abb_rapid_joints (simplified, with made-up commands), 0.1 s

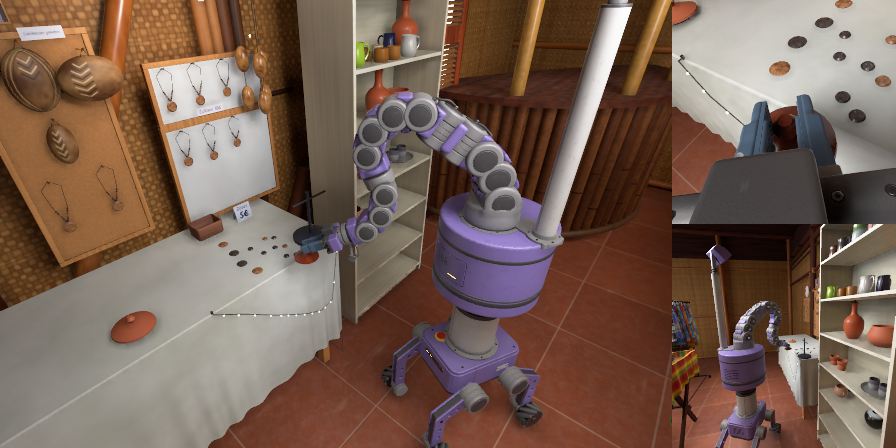R joints 26 19 3 37 -5 -31 -6, 549 -238 833, 85 -39 -35, -42 -91 0, 23. Torso joints 43. Base. Camera 784 722 1521, -29 -80 -52, -93 36 -4
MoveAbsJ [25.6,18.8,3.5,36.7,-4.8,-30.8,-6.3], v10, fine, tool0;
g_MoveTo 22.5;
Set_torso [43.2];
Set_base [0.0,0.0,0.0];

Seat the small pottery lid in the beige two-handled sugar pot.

MoveAbsJ [25.5,18.8,3.5,36.7,-4.7,-30.8,-6.3], v400, fine, tool0;
g_MoveTo 0.0;
Set_base [-52.4,-33.5,0.0];
